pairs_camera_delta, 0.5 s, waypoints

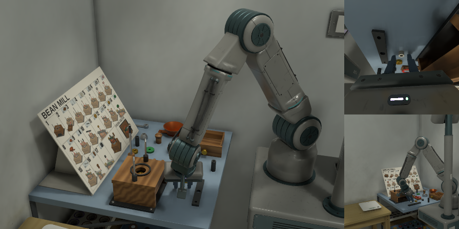R 33 220 1201, 0 54 84, -100 0 0, 30. Camera 767, 1 -89 -46

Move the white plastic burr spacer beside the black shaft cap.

position x=+0 y=+4 z=+2 grip=-30
